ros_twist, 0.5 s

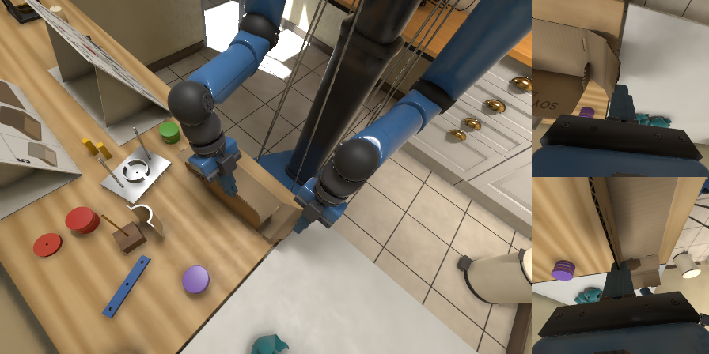R 449 4 111, 0 43 -91, -100 0 0, 2. L 394 184 87, 34 0 -94, 1 100 0, 0. Base. Camera 630 183 634, -44 -23 -87, -65 75 13

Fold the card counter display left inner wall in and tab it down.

right_twist: {linear: {x: 0.000, y: 0.000, z: 0.000}, angular: {x: 0.00, y: 0.00, z: 0.00}}
right_gripper: {position: 0.000}
left_twist: {linear: {x: -0.002, y: -0.141, z: 0.044}, angular: {x: 0.00, y: 0.00, z: 0.00}}
left_gripper: {position: 0.000}
cmd_vel: {linear: {x: 0.000, y: 0.000}, angular: {z: 0.000}}
